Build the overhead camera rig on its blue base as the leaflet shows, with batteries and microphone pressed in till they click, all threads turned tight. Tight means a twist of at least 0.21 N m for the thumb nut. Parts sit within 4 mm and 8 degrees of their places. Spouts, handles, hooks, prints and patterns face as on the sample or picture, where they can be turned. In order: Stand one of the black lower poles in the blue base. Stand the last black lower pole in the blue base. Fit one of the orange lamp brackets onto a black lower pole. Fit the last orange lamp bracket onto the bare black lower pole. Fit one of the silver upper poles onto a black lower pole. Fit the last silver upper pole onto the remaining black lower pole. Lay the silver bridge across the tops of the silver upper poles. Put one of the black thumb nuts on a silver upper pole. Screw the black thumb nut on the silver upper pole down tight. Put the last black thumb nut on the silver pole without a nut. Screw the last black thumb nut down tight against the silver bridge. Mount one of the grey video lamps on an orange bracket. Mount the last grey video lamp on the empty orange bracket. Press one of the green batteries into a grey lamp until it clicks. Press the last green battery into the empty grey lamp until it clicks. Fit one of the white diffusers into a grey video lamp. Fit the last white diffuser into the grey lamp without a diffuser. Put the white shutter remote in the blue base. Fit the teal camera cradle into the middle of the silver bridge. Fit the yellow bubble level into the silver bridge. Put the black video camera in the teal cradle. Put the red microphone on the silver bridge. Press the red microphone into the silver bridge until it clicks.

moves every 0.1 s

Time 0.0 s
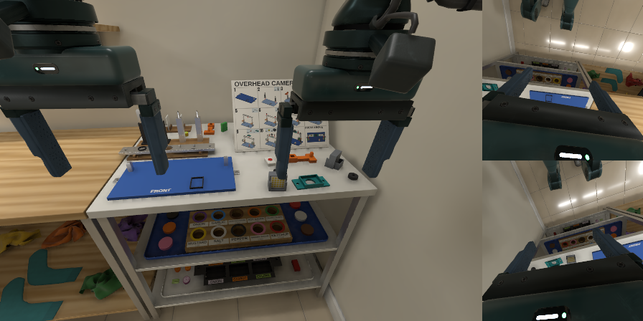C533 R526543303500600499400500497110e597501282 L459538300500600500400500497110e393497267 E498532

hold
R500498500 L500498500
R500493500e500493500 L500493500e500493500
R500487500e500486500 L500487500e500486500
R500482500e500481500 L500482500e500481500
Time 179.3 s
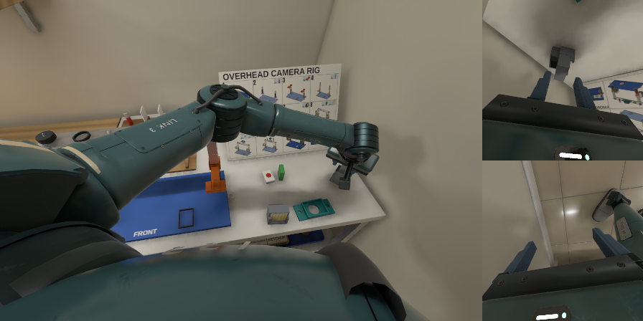C549 R588730216500600500403500476110e600601206 L580623346532587538423500564045e489556325 E526549

L508518506
L506516507
L505513505
L503509504
hold
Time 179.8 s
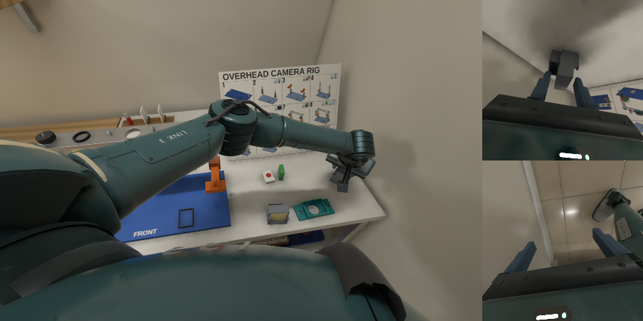C549 R588730216500600500403500476110e599601206 L583630349533587538424500565045e493560320 E526549

hold
L500500500501500500460
L500500500501500500460
L500500500500500500460
L500500500500500500467
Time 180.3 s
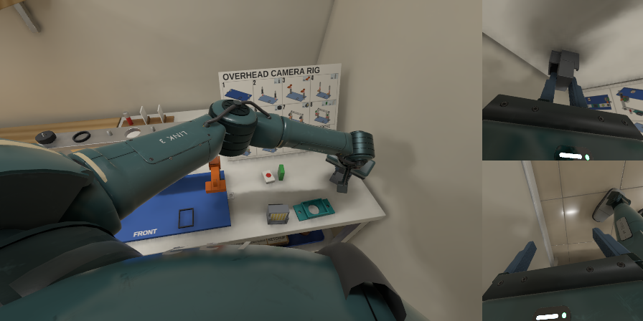C549 R588730216500600500403500476110e599601206 L583630349533586539424500565024e493560320 E526549

hold
L500500500
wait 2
L500491500
L500481500
L497472497500499500500
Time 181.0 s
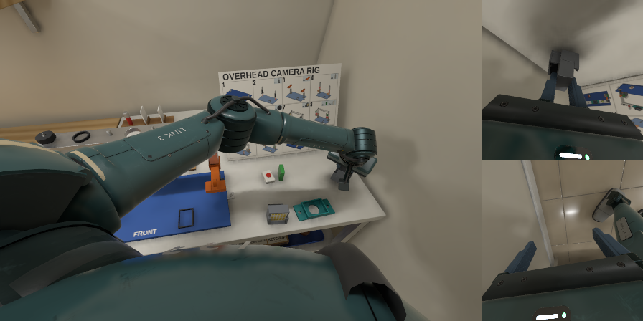C549 R588730216500600500403500476110e599601206 L583627349533586539424500565023e492558321 E526549

L492468492499498500500
L482465483499496500500
L473465475500495500500
L467466470500494501500
L465467468500493501500
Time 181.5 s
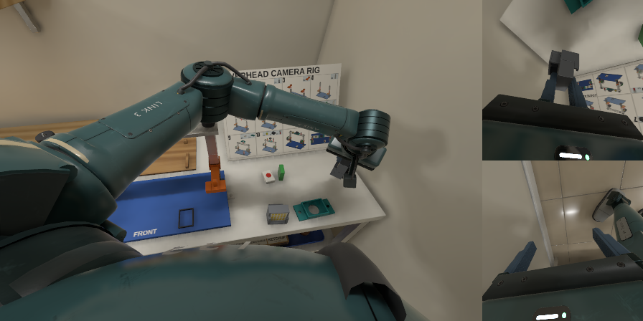C549 R588730216500600500403500476110e599601206 L572607339530586541419500559023e482547330 E526549

L465467468500492500500
L465467468499492500500
L465467467499493501500
L466468468500493501500
L469471471500494500500
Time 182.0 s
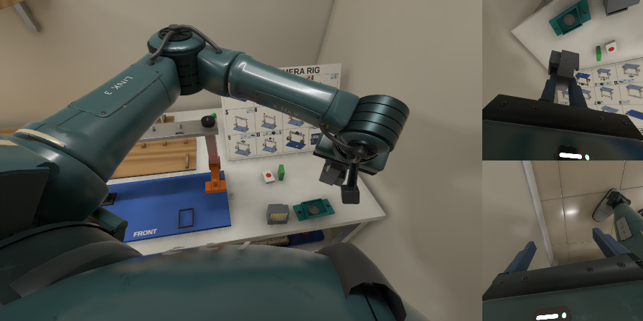C549 R588730216500600500403500476110e599601206 L553589321524587544412500547023e473536333 E526549

L473475475500496500500
L480482482500497501500
L488489488500498501500
L495495494
hold
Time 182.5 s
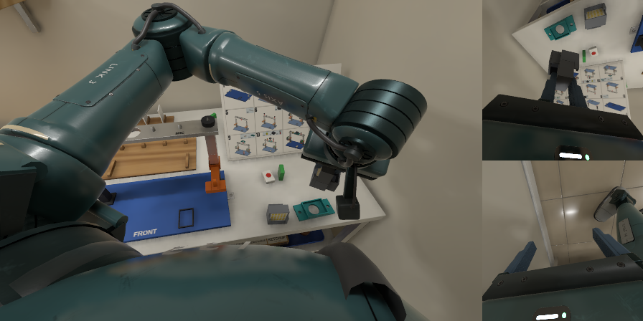C549 R588730216500600500403500476110e599601206 L543581313521587545410500543023e471530334 E526549

L500500500
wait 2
B497500500
B493500500
hold
B498500504
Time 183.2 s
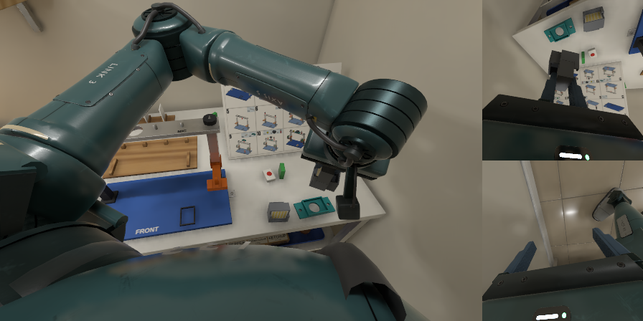C549 R588730216500600500403500476110e600601207 L543580313521587545410500543023e471530334 E526549

B500500515
B500500529
B500500541
B500500552
B500500561
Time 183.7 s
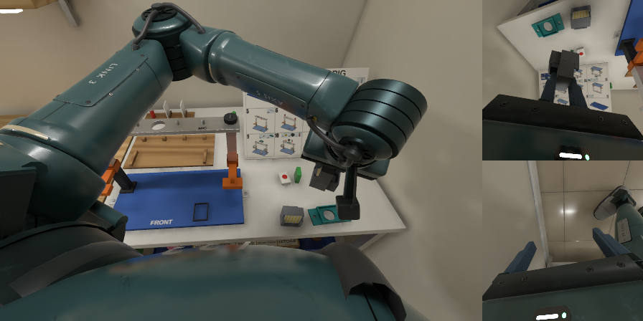C549 R588730216500600500403500476110e599601206 L543581313521587545410500543023e471530334 E526549

B500500568
B500500572
B500500574
B500500573
B500500569
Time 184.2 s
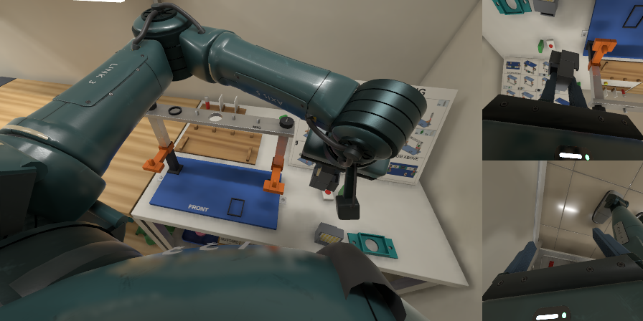C549 R588730216500600500403500476110e599601206 L543581313521587545410500543023e471530333 E526549

B500500563
B500500556
B500500546
B500500533
B500500520
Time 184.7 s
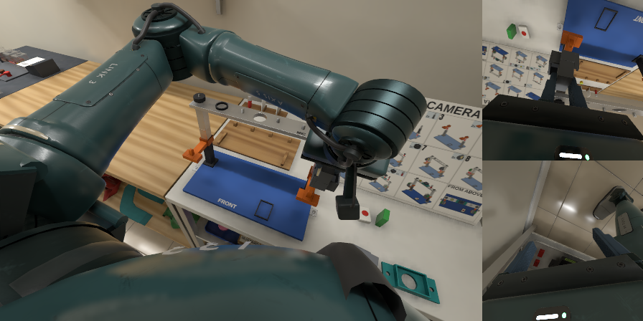C549 R588730215500600500403500476110e600601207 L543581313521587545410500543023e470530333 E526549

hold
hold
B500500500
E490500
E468500
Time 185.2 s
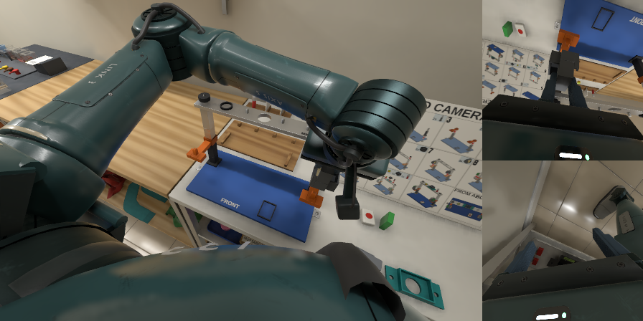C549 R588730216500600500403500476110e599601206 L543581313521587545410500543023e471530333 E526549

E444500
E433500
E445500
hold
hold
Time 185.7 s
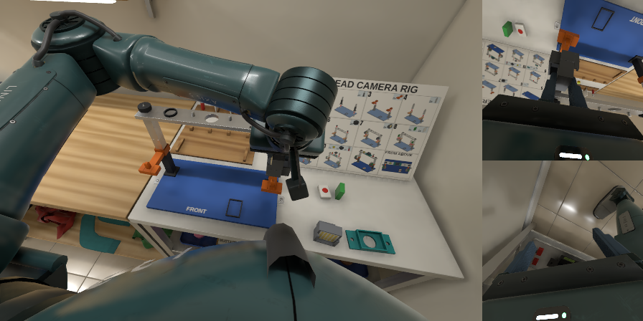C549 R588730241500600500414500449110e602601236 L518581322508587549401500516023e443530322 E509549

hold
hold
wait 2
L500500501
L500504504
L500508507
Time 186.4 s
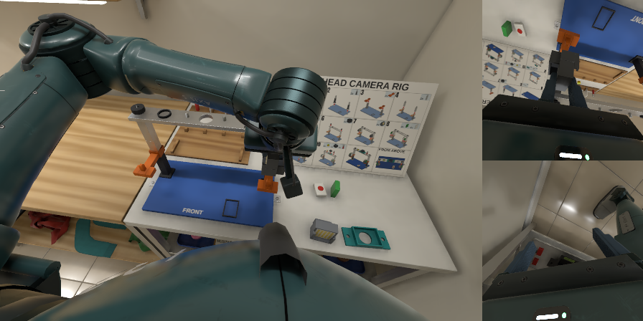C549 R588730243500600500414500448110e602601237 L517582324507587549401500514023e441531321 E509549

L500514505
L500519502
L500517500
L500511499
L500506499
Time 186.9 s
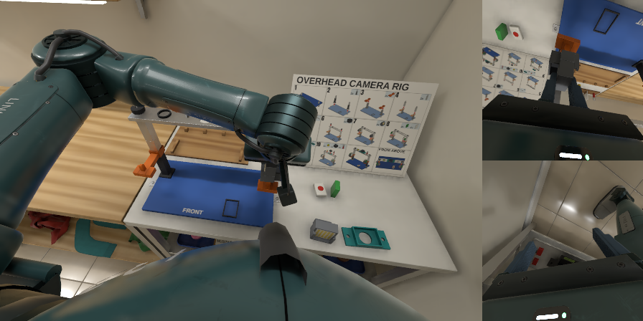C549 R588730243500600500415500448110e602601237 L517589324507587550401500514023e441535321 E509549

hold
L500500500
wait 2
L500502498499502500500
L501504496499503500500
L501505495499503500500
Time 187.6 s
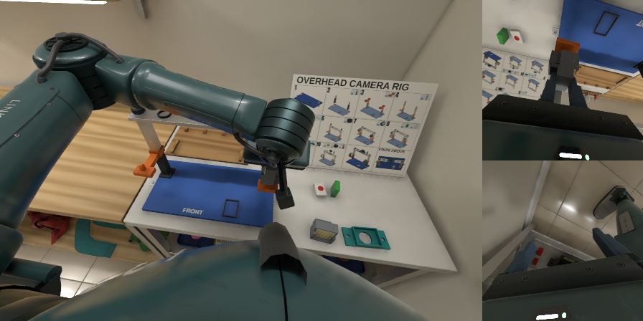C549 R588730243500600500415500448110e602601237 L517591323508587548402500517023e441536321 E509549

L500506496499503500500
L500507498
L500507500
L500508500
L500509500500499500500
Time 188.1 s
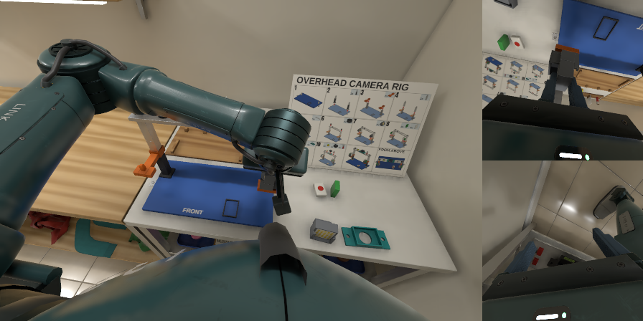C549 R588730243500600500414500448110e602601237 L517595322509588547402500519023e441538322 E509549

L502510501500497500500
L503508500501497500500
L503507500501498500500
L501506500
hold
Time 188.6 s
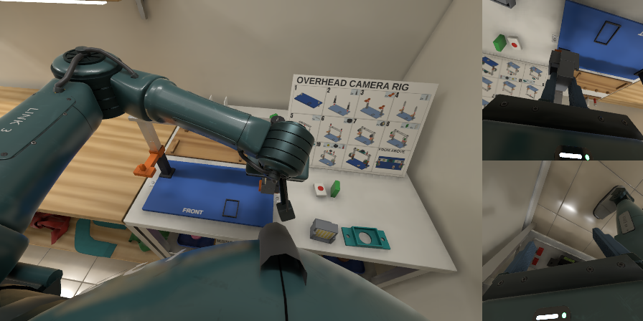C549 R588730243500600500414500448110e602601237 L518599322507587548401500516023e443540322 E509549

hold
hold
L500500500500500500500
hold
hold
hold
L500500500500500500515
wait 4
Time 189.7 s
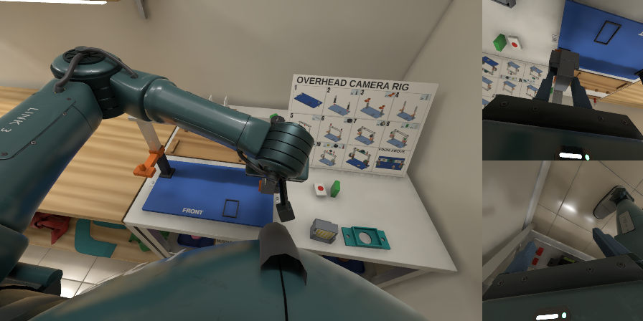C549 R588730243500600500415500448110e602601237 L518598322507587549401500516038e443540321 E509549

hold
L500498499
L500492495499500500500
L499485491
L499480489499498499500
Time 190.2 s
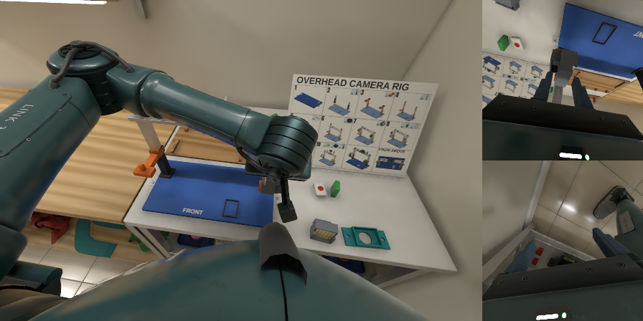C549 R588730243500600500414500448110e602601237 L517594319507588548401500515038e443538321 E509549

L503481487498495498500
L511489485495490495500
L519498485493484493508
L525509488491478492500
L527517490489476491500
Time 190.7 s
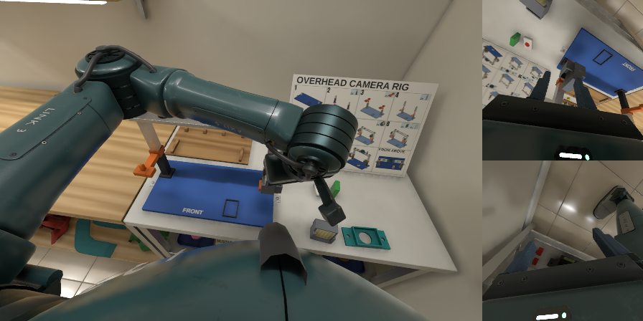C549 R588730243500600500415500448110e602601237 L526592312505592538402512485046e452540321 E509549

L526518491489475491500
L525517492490474492500
L524516492490474493500
L524516492490474494500
L524516492490474495500
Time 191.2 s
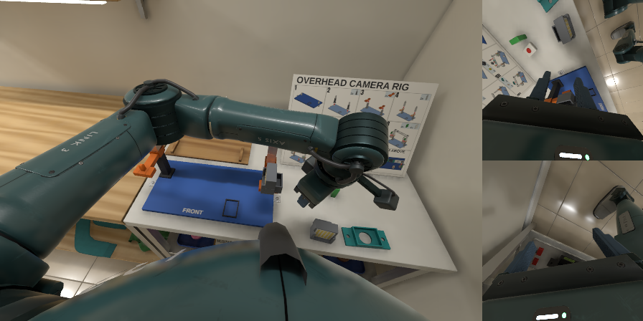C549 R588730243500600500415500448110e602601237 L538601308503597523420516442046e464551317 E509549

L524516492490474496500
L525516492491474497500
L525518491491474498500e523518486
L522521492492476499500e519518486
L517523494493480499500e515518487
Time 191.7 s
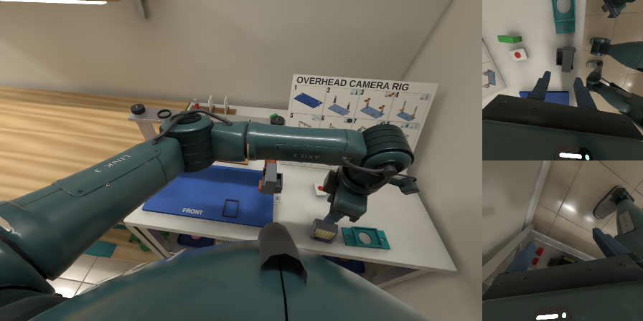C549 R588730243500600500414500448110e602601237 L553612303500600504462504408046e477560310 E509549

L511524496495485500500e509515490
L505523498497490500500
L502520500499495500500
L500515500
L500507500
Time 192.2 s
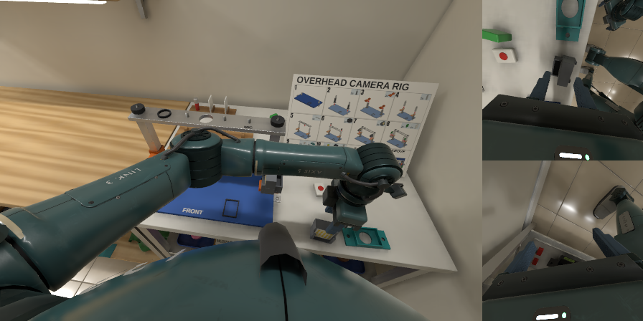C549 R588730243500600500415500448110e602601237 L555622302499600500474500403046e480566307 E509549

hold
L500501501
L500501500
hold
hold
hold
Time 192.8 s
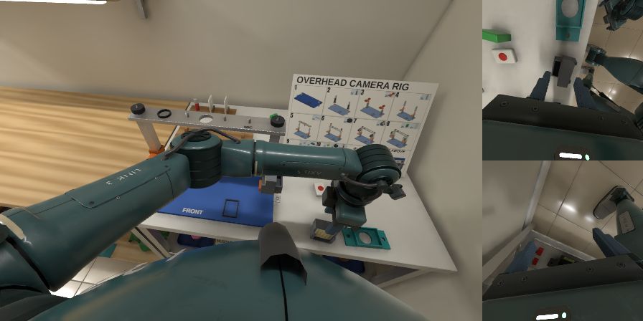C549 R588730243500600500414500448110e602601237 L555622302500600500474500403046e479566307 E509549

L498506497500501499500
L498513495
L499516496
L500514498
L500511499
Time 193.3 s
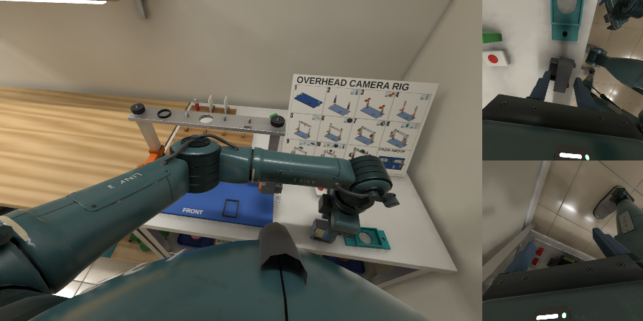C549 R588730243500600500415500448110e602601237 L554628300500600500473500404046e478569306 E509549

L500508500
hold
L500501500
L500500500500501500460
L500500500500501500460
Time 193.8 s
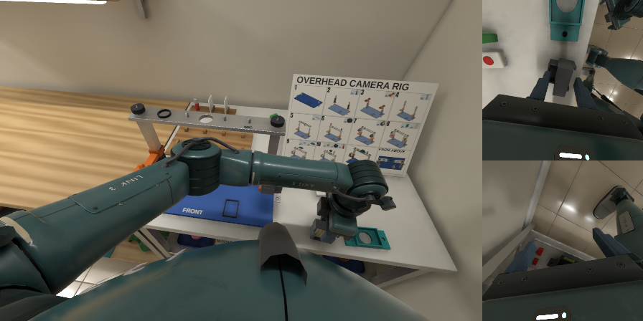C549 R588730243500600500415500448110e602601237 L554631300500600500473500404043e478570305 E509549

L500500500500500500460
L500500500500500500466
hold
hold
hold
hold
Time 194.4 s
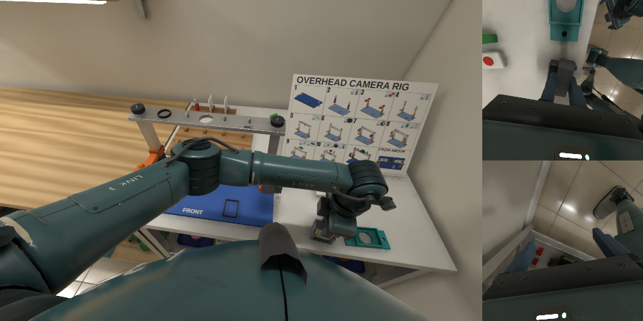C549 R588730243500600500415500448110e602601237 L554631300500600500472500404023e479570305 E509549

L500491500
L498480500500499500500
L491471501500495500500
L482468501500492500500
L465471502500488500500
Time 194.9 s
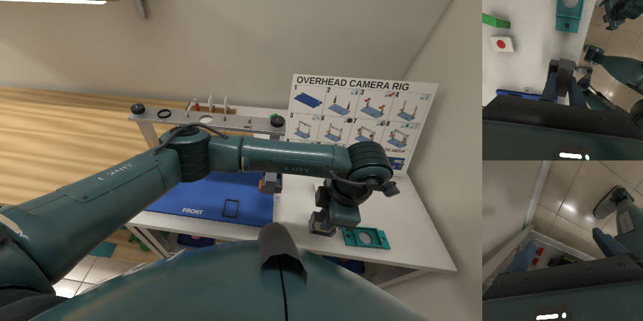C549 R588730243500600500414500448110e602601237 L548618300501600500481501402023e474566310 E509549

L450476501499484500500e453502517
L443478502500481500500e448499516
L442479501500479501500e447489515
L442479501499478501500e447483512
L442480501499477501500e445478509
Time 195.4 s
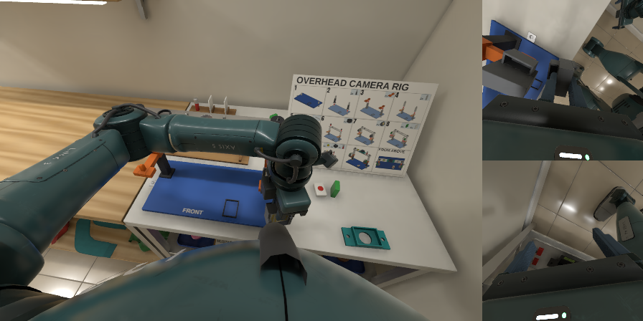C549 R588730243500600500414500448110e602601237 L520607301501600500515500401023e446562318 E509549

L441480502500476501500e443481503
L441480503500475501500e442480497
L442480506499474501500e439476492
L443481509499474501500e440481485
L443482514500475501500e441485478
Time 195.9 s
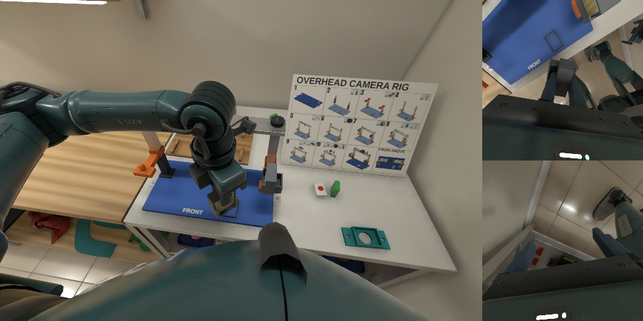C549 R588730243500600500414500448110e602602237 L486595305500600500562500421023e414551315 E509549

L444484519500475500500
L445485523499475500500
L447485527499476501500
L448486529500477501500
L449487530500478501500
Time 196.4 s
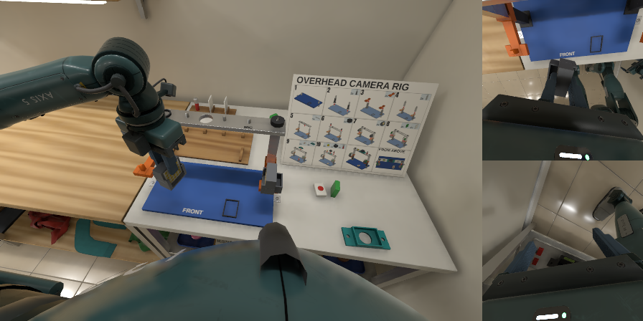C549 R588730243500600500415500448110e602601237 L456587320500600500590500457023e387545298 E509549

L449487531500480500500
L451489531501482500500
L458499525501485501500
L468510519500488501500
L482516511500493500500
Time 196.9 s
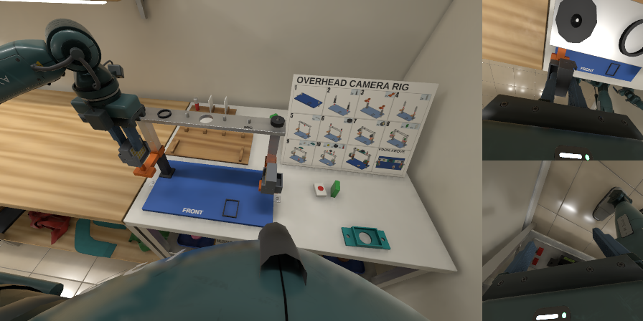C549 R588730243500600500414500448110e602601237 L435586333500600500599500484023e377544286 E509549

L494517504
L500511501
hold
L501500500
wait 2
L499503500501502501500
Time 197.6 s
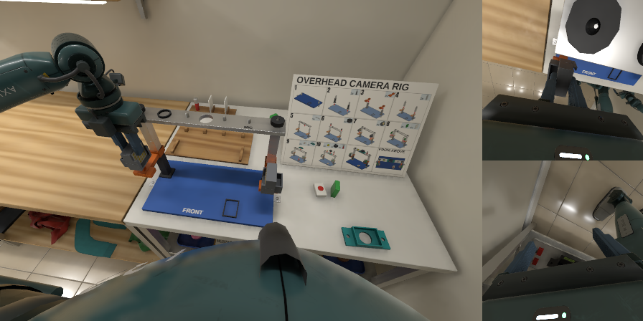C549 R588730243500600500414500448110e602601237 L433591334500600500599500485023e376545284 E509549

L498506501501504501500
L498508501
L499508500500501500500
L500508500
L500508500
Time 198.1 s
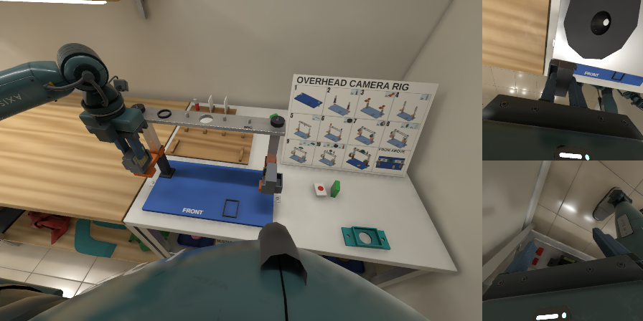C549 R588730243500600500415500448110e602601237 L433595334499600501598501482023e376546284 E509549

L501510500500499500500
L502510500500497500500
L502509500
L501506500500499499500
L501503500
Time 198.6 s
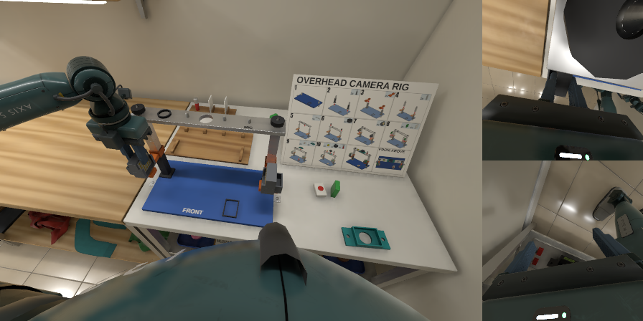C549 R588730243500600500415500448110e602601237 L433600334500600501599501484023e376547284 E509549

hold
hold
L500501500500500500515
hold
hold
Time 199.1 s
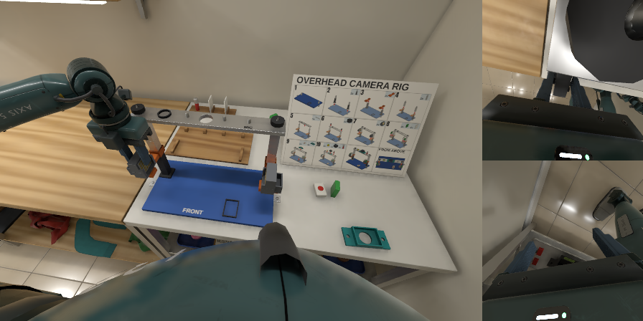C549 R588730243500600500415500448110e602601237 L433600334500600501599500485037e376547284 E509549

hold
hold
hold
L500495500
L500486499
L500478499e500492501
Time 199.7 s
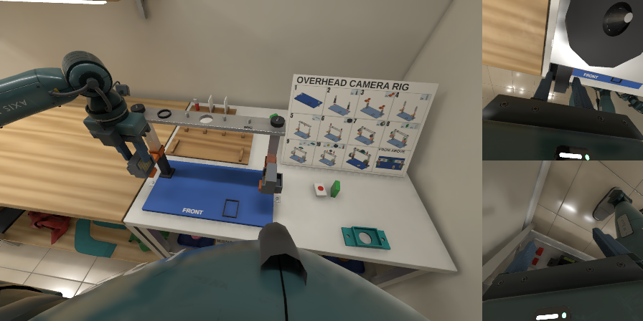C549 R588730243500600500414500448110e602601237 L433596334500600501599500485038e376547284 E509549

L500472500e500488502
L500465500e502489504
L500456500
L500453500500500500520
L500454500
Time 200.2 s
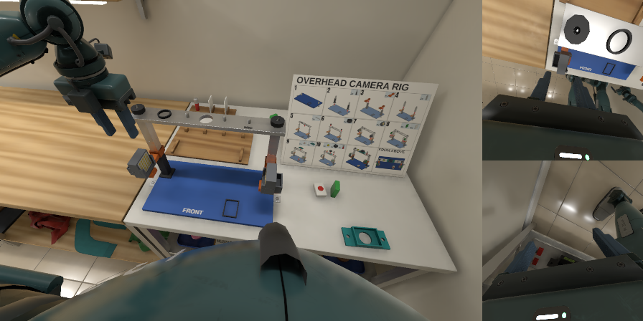C549 R588730243500600500414500448110e602601237 L433576334500600501599500485044e377541286 E509549

L500462499
L501473500
L500485500e502491502
hold
L500499500
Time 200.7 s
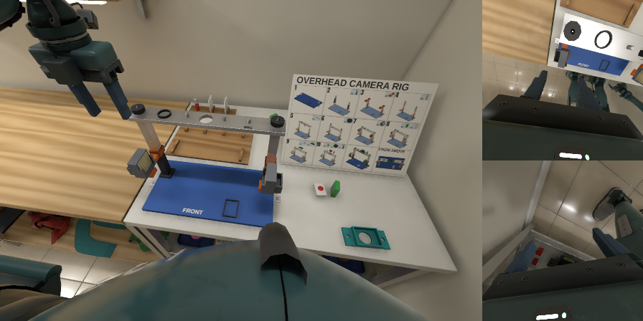C549 R588730243500600500415500448110e602601237 L433563334500600501599500485058e379536288 E509549

hold
hold
B500500498
B500500490
B500500480
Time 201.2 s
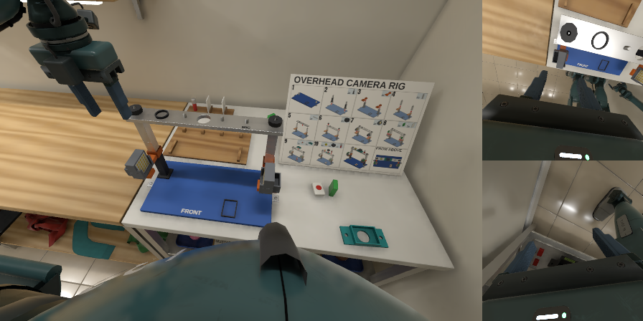C549 R588730243500600500414500448110e602601238 L433563334500600501599500485058e378536288 E509549

B500500469
B501500459
B501500450
B501500442
B500499435
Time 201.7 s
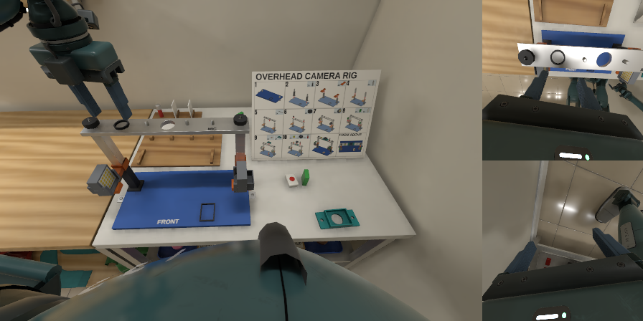C549 R588730243500600500414500448110e602601240 L433563334500600501599500485058e377536285 E509549

B500499430
B501500426
B501500423
B501500422
B501500422
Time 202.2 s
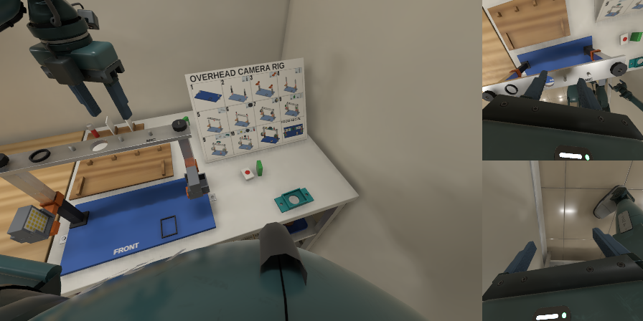C549 R588730243500600500414500448110e602601237 L433563334500600501599500485058e379536289 E509549

B501500424
B501499428
B501499433
B500500439
B500500447
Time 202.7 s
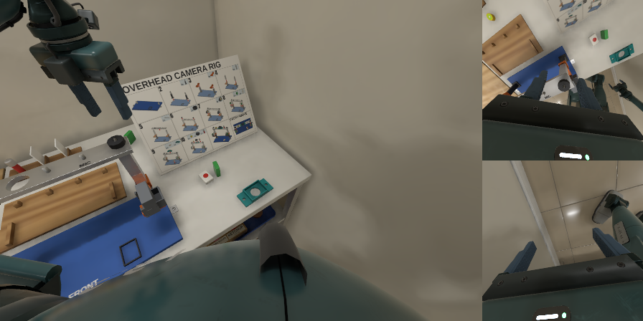C549 R588730243500600500415500448110e602601237 L433563334500600501599500485058e379536288 E509549

B501500455
B501500464
B500500474
B500500485
hold
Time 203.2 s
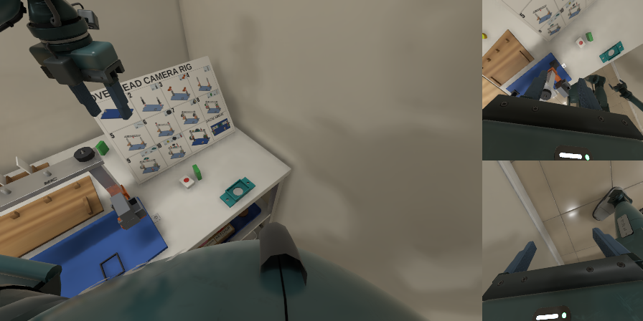C549 R588730243500600500415500448110e602601237 L433563334500600501599500485058e379536289 E509549

hold
hold
hold
hold
L506492503499502501500
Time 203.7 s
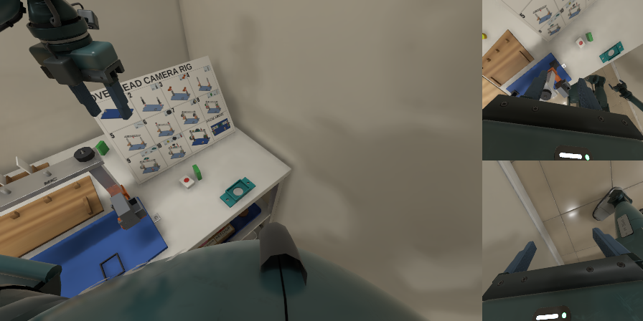C549 R588730243500600500415500448110e602601237 L434563334500600501599501484058e379536289 E509549

L513481507499504502500e513484515
L522470513498506503500e522471522
L529463517497509504500e532461526
L537469521495511505500e541457527
L543482524495512506500e549457525
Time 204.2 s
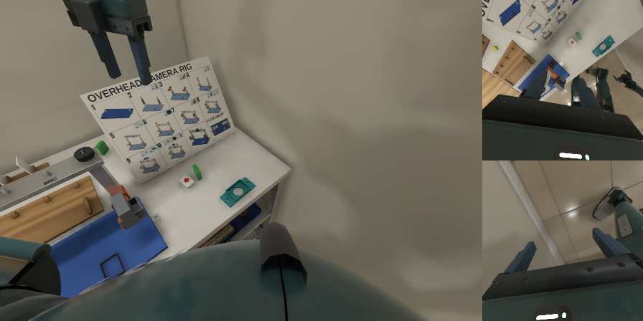C549 R588730243500600500414500448110e602601237 L449548343492600495595506469058e394520301 E509549

L543503525495513506500e549467522
L538523522494514506500e546479518
L526542515493515505500e537489514
L516554509493515505500e527503513
L510558507492515505500e522517516
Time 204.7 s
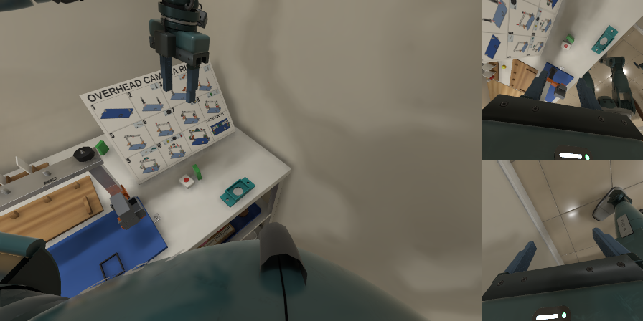C549 R588730243500600500415500448110e602601237 L464563351479597488583511446058e416510310 E509549

L509558506491514505500
L510558506491514505500
L510558506492514505500
L511557506492513504500
L510556505491512503500
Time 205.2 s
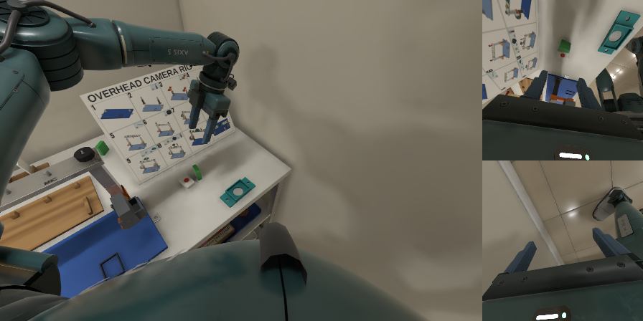C549 R588730243500600500415500448110e602601237 L470598355464591478563506423058e432527319 E509549

L508555505492510503500
L506552503494508502500
L499544499495507502500
L493535496497505501500
L491525495499502500500
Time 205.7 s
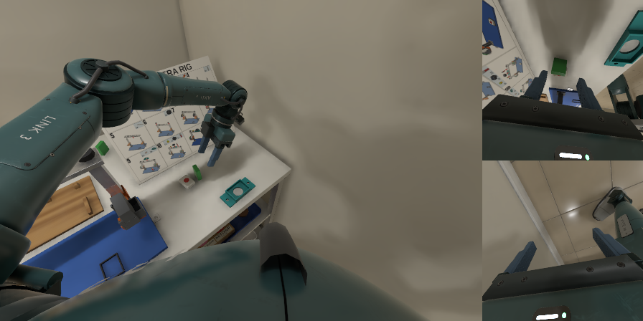C549 R588730243500600500415500448110e602601237 L470622354457587474552500415058e443544321 E509549

L492517496
L496508498
L499502499
hold
hold
hold
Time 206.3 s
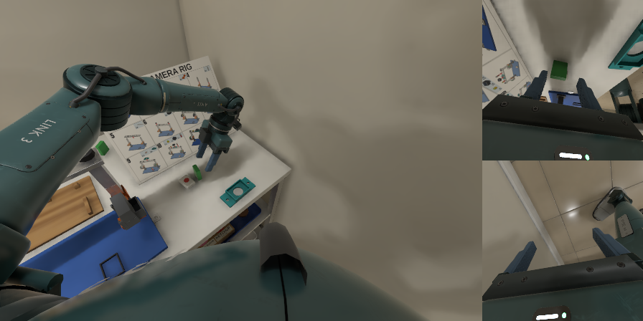C549 R588730243500600500414500448110e602601237 L468625354457587474552500415058e441546321 E509549

L494505500500501500500
L488510499
L488514497500501501500
L491515496
L494513496
